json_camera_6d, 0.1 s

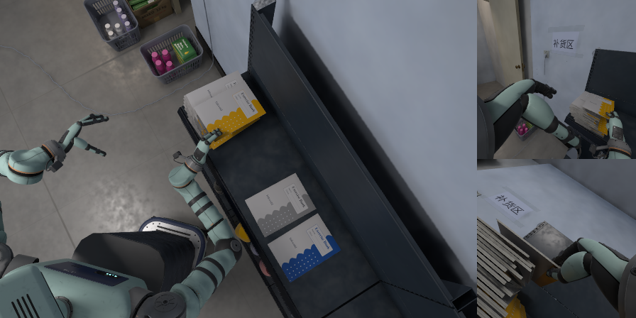R -71 -89 1127, 65 -63 43, 20 -40 -90, 0, tips 13 33 104, 18 44 106, 3 44 104. L -379 -64 931, 78 8 62, -2 99 -10, 81, tips 13 10 103, 18 -89 104, 3 -89 105. Camera 1182, 0 -20 -98
{"right": {"position": [-0.071, -0.089, 1.127], "rotation": [-0.735, -0.665, 0.130, 0.201, -0.397, -0.896], "gripper": 0.000, "thumb": [0.013, 0.033, 0.104], "index": [0.018, 0.044, 0.106], "middle": [0.003, 0.044, 0.104]}, "left": {"position": [-0.379, -0.064, 0.931], "rotation": [0.621, -0.069, -0.781, -0.017, 0.995, -0.102], "gripper": 0.081, "thumb": [0.013, 0.010, 0.103], "index": [0.018, -0.089, 0.104], "middle": [0.003, -0.089, 0.105]}}

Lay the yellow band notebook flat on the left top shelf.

{"right": {"position": [-0.068, -0.088, 1.095], "rotation": [-0.735, -0.665, 0.133, 0.167, -0.367, -0.915], "gripper": 0.000, "thumb": [0.017, 0.064, 0.087], "index": [0.015, 0.022, 0.095], "middle": [0.004, 0.036, 0.100]}, "left": {"position": [-0.379, -0.064, 0.931], "rotation": [0.621, -0.068, -0.781, -0.018, 0.995, -0.101], "gripper": 0.081, "thumb": [0.013, 0.010, 0.103], "index": [0.018, -0.089, 0.104], "middle": [0.003, -0.089, 0.105]}}
